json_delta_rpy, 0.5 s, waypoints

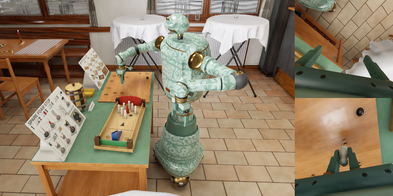R 390 -335 122, 1 -1 -100, 59 81 0, 20. L 336 422 199, 0 0 -100, 0 100 0, 110. Base. Camera 957 1257 942, -39 -77 -51, -89 46 -2

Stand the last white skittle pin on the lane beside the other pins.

{"right": {"position": {"x": 44.2, "y": 185.2, "z": 33.6}, "rotation": {"roll": 0.2, "pitch": 0.0, "yaw": 0.0}, "grip": 0.00}, "left": {"position": {"x": 0.1, "y": 0.0, "z": -0.1}, "rotation": {"roll": -0.1, "pitch": 0.0, "yaw": 0.0}}, "base": {"forward": 0.0, "left": -0.2, "turn_left": 0.0}}
